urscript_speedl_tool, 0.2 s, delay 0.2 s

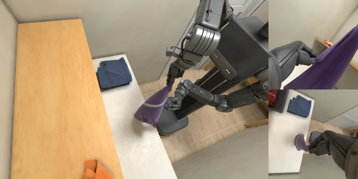R 205 420 267, -8 82 -57, 12 57 81, 0, tips 8 32 105, 19 39 104, 6 42 107, -8 36 47, -18 35 43. L 267 634 249, -94 13 -30, -28 17 95, 0, tips 11 -33 105, 21 -41 105, 5 -41 106, -8 -34 48, -18 -34 43. Base. Camera 980, 12 87 47, 99 -14 0

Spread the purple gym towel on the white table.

speedl(in_tool([0.000, 0.000, 0.000, 0.00, 0.00, 0.00]), a=5) # right
rq_move(255) # right
set_thumb([0.000, 0.000, 0.000]) # right
set_index([0.000, 0.000, 0.000]) # right
set_middle([0.000, 0.000, 0.000]) # right
set_ring([0.000, 0.000, 0.000]) # right
set_little([0.000, 0.000, 0.000]) # right
speedl(in_tool([0.000, 0.000, 0.000, 0.00, 0.00, 0.00]), a=5) # left
rq_move(255) # left
set_thumb([0.000, 0.000, 0.000]) # left
set_index([0.000, 0.000, 0.000]) # left
set_middle([0.000, 0.000, 0.000]) # left
set_ring([0.000, -0.005, -0.006]) # left
set_little([0.000, 0.000, 0.000]) # left
set_base([0.000, 0.000, 0.00])
